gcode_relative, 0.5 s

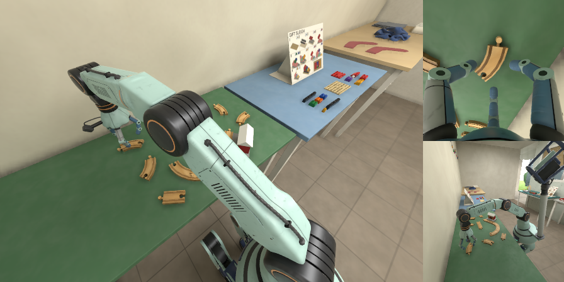R 624 186 48, 0 0 -100, 94 -34 0, 66, tips 0 -42 146, 35 20 146, -35 21 146. Base. Camera 84 163 504, 52 -40 -76, -61 -79 0

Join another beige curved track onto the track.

G91 G1 X0.5 Y2.7 Z-15.8 A0.0 B0.1 C0.4 S66.3
